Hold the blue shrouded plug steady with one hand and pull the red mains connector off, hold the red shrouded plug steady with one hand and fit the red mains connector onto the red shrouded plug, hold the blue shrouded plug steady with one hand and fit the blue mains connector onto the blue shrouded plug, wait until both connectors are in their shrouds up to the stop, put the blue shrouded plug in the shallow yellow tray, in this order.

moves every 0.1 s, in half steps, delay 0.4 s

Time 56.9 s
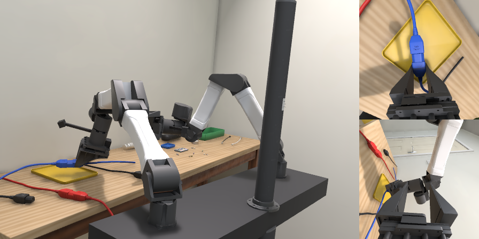C509 R470559579416487447502402520054 L416599584468593516483478596029

L485542497
L483542501499500506500
L480542500
L482534499
L485526497496498505517
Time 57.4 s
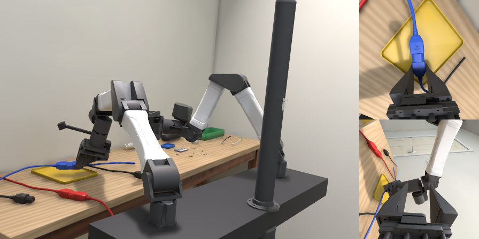C509 R470559579416487447502402520054 L416602584468593515482478596029

hold
hold
hold
hold
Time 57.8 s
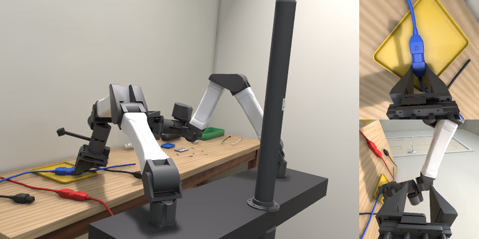C509 R470559579416487447502402520054 L414607585466593516483477596029

hold
L500490503501498502508
L506460508504500502500
L510438500504498502500
L518416494502498503500
L536396485502500503500
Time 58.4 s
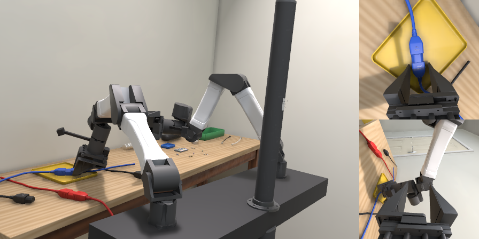C509 R470559579416487447502402520054 L414607585465592516483477596046

L558390473502500503500
L575394463501500502500
L578408457
L565432460
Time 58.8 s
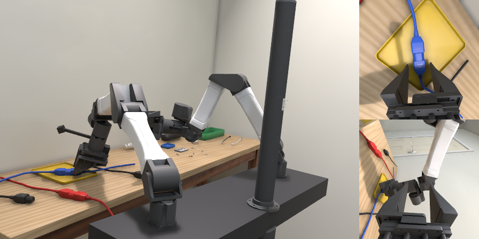C509 R470559579416487447502402520054 L415604585465593515483478596054

L546458467
L525478480
L513488487
hold
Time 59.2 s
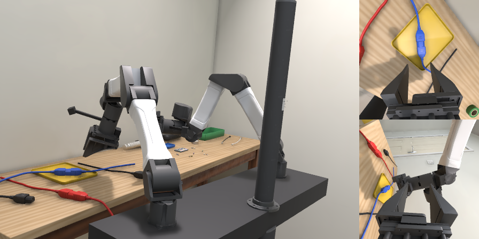C509 R470559579416487447502402520054 L426585580465592517483476596054

hold
hold
hold
hold
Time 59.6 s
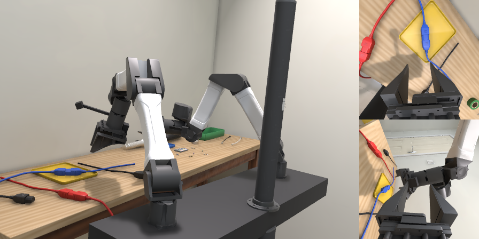C509 R470559579416487447502402520054 L431581577465593516483477596054

hold
hold
hold
hold
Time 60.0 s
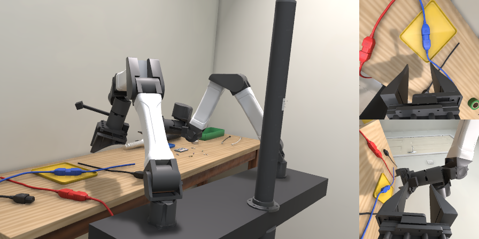C509 R470559579416487447502402520054 L432581577466593516483478596054

R506488501
hold
hold
hold
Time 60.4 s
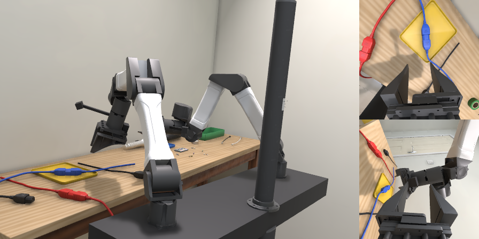C509 R470559579416487447502402520054 L432581577466593516483478596054

hold
hold
hold
hold
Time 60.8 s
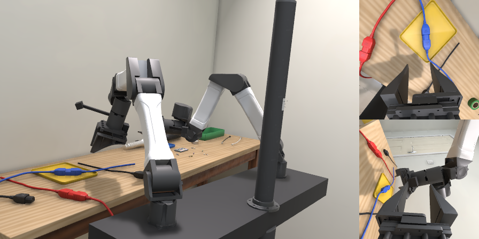C509 R470559579416487447502402520054 L432581577466593516483478596054

hold
hold
hold
hold
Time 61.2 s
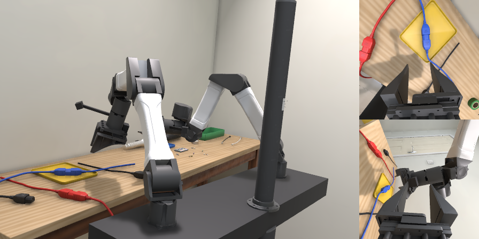C509 R470559579416487447502402520054 L432581577466593516483478596054

done
